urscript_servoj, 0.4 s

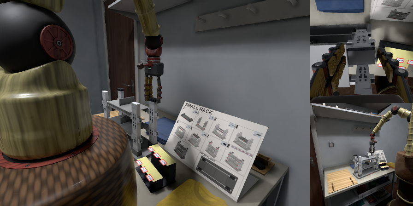R joints -32 9 38 92 0 40 25, 485 280 305, 0 0 -100, 12 -99 0, 63. Torso joints 422. Base. Camera 40 -359 514, 55 78 -29, 82 -58 1
servoj([-0.5506, 0.1605, 0.6689, 1.6085, -0.0029, 0.7012, 0.4307])
rq_move(134)
set_torso([0.422])
set_base([0.000, 0.000, 0.0000])

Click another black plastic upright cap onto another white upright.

servoj([-0.4857, 0.1447, 0.6042, 1.5697, -0.0031, 0.8199, 0.3158])
rq_move(180)
set_base([0.000, 0.000, -0.0001])
